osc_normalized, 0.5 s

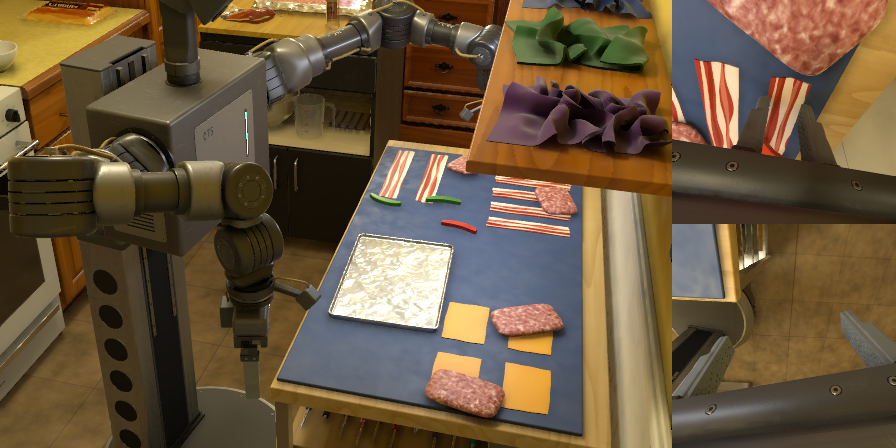R 399 -400 113, 0 0 -100, 42 -91 0, 110. L 563 609 36, 25 3 -97, -14 99 0, 29. Base. Camera 872 -1229 916, -33 79 -51, 92 39 1

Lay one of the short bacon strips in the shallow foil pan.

[0.000, 0.000, 0.000, 0.000, 0.000, 0.000, -1.00, 0.004, 0.005, -0.079, 0.000, 0.000, 0.000, 0.47, 0.000, 0.000, 0.000]
